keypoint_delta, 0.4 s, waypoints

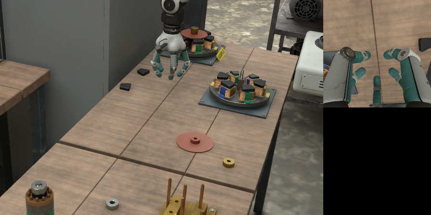R 74 753 1669, 1 100 0, -18 1 98, 56, tips 0 -36 146, 34 -11 147, 21 30 146, -21 29 147, -34 -11 147. Base. Camera 1707, 3 47 88, 100 -6 0

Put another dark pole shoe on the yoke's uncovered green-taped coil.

R348542539506500507489499493i501500499m501500500r499501500l500500499
